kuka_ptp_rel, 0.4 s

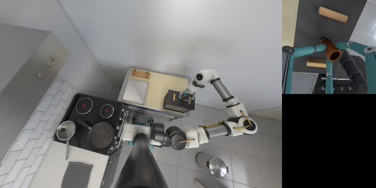R joints 108 76 -105 106 -75 101 48, 371 -353 290, -23 7 -97, -93 29 24, 27, tips 0 -14 198, 19 12 199, -20 12 199. Torso joints 493. Camera 31 -3 1133, 36 6 -93, 14 -99 -1

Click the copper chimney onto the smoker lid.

PTP_REL {A1 -2.26, A2 -3.85, A3 -0.97, A4 -7.47, A5 3.72, A6 2.80, A7 -3.42}
GRIP(11.8)
SET_index({index_x 0.0, index_y 1.1, index_z -0.9})
